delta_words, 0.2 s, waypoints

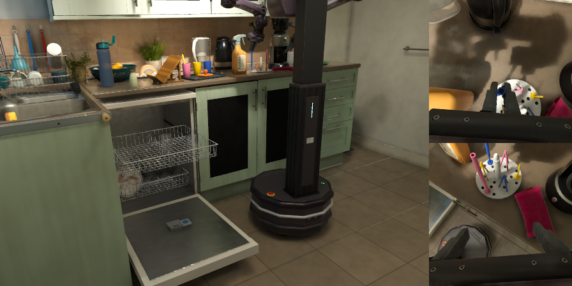R 508 160 2359, -46 86 20, 41 0 91, 110. L 261 150 2445, -26 85 46, 87 0 49, 10. Base. Camera 1219, -1 33 94, 100 3 0

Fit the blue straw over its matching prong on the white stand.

R right 0 L down 25 near 1 tipaway 0 open 22 B500500500
